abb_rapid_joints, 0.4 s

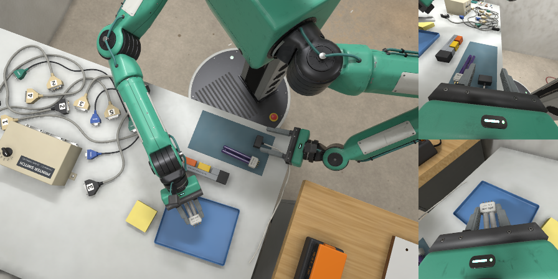R joints 68 -13 -86 71 -115 37 3, 510 397 94, 11 81 -58, 99 -14 -1, 36. L joints 85 143 -137 141 145 -40 64, 185 323 83, 58 -73 -36, -79 -62 -1, 60. Torso joints 597. Camera 436 364 986, -10 -16 -98, -84 54 0
T_ROB_R: MoveAbsJ [67.9,-13.4,-85.9,71.4,-115.2,37.2,2.8], vmax, fine, tool0;
T_ROB_R: g_MoveTo 36.5;
T_ROB_L: MoveAbsJ [85.0,142.8,-137.1,140.6,144.8,-39.9,63.7], vmax, fine, tool0;
T_ROB_L: g_MoveTo 59.7;
Set_torso [597.4];

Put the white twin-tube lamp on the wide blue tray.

T_ROB_R: MoveAbsJ [65.3,-19.9,-86.0,57.1,-124.6,34.0,10.9], vmax, fine, tool0;
T_ROB_R: g_MoveTo 0.3;
T_ROB_L: MoveAbsJ [85.0,142.7,-137.1,140.7,144.8,-39.8,63.7], vmax, fine, tool0;
